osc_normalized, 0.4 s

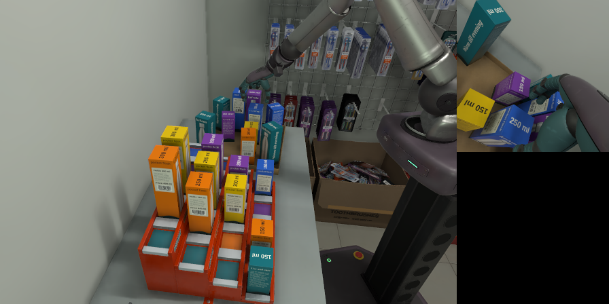R 427 -432 202, -6 -12 -99, 90 -44 0, 71, tips 14 3 125, 23 90 126, 6 90 125, -10 41 66, -22 40 59. Base. Camera 731 596 721, -16 -80 -59, -98 18 1

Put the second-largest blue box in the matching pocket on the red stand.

[-0.008, -0.017, -0.023, -0.004, 0.000, 0.028, -0.48, 0.000, 0.000, 0.000, 0.000, 0.000, 0.000, 0.000, 0.000, 0.000, 0.000, 0.000, 0.000, 0.000, 0.000, 0.000, 0.000, 0.000, 0.000]
